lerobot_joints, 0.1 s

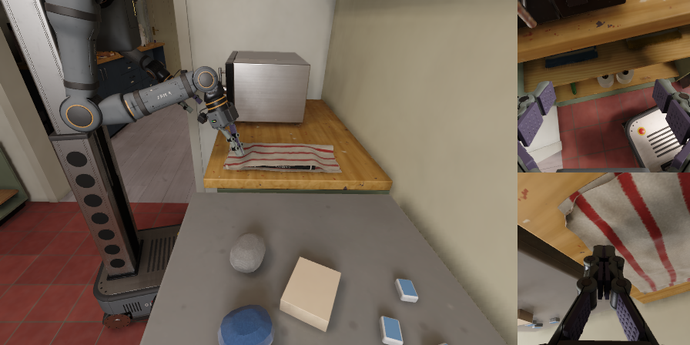R joints -18 2 126 -8 -87 47, 406 -260 917, 37 -17 -91, 70 70 15, 0. L joints -64 49 136 -12 -22 37, 296 226 916, 69 -25 -68, -40 -91 -7, 106. Torso joints 823. Camera 282 -965 1273, 22 83 -52, 97 -24 3
{"right_j1.pos": -18.1, "right_j2.pos": 2.2, "right_j3.pos": 126.3, "right_j4.pos": -8.2, "right_j5.pos": -86.5, "right_j6.pos": 46.9, "right_grip.pos": 0, "left_j1.pos": -64.2, "left_j2.pos": 48.9, "left_j3.pos": 135.5, "left_j4.pos": -12.2, "left_j5.pos": -22.0, "left_j6.pos": 37.4, "left_grip.pos": 100, "t1.pos": 823.3}

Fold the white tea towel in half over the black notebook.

{"right_j1.pos": -19.8, "right_j2.pos": -3.5, "right_j3.pos": 126.4, "right_j4.pos": -14.3, "right_j5.pos": -87.2, "right_j6.pos": 35.7, "right_grip.pos": 0, "left_j1.pos": -64.2, "left_j2.pos": 48.8, "left_j3.pos": 135.5, "left_j4.pos": -12.0, "left_j5.pos": -22.0, "left_j6.pos": 37.1, "left_grip.pos": 100, "t1.pos": 823.3}
